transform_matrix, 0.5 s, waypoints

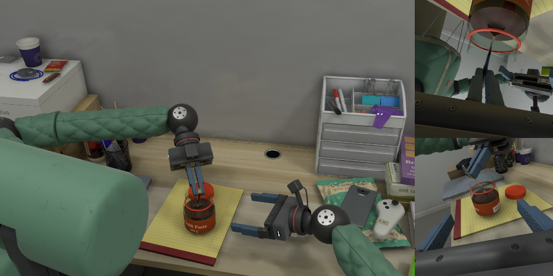R 544 272 860, -49 85 -21, 87 50 0, 110. L 467 374 894, -27 -81 -52, 95 -32 -1, 7. Camera 58 -385 1616, 42 72 -55, 85 -53 -5
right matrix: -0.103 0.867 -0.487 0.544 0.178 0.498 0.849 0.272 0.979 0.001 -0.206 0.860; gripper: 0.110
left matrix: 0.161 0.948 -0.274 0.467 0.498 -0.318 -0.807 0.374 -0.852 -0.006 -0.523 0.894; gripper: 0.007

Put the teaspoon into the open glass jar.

right matrix: -0.110 0.864 -0.491 0.544 0.182 0.503 0.845 0.272 0.977 0.003 -0.213 0.860
left matrix: 0.159 0.950 -0.269 0.471 0.501 -0.313 -0.807 0.382 -0.850 -0.007 -0.526 0.871; gripper: 0.022
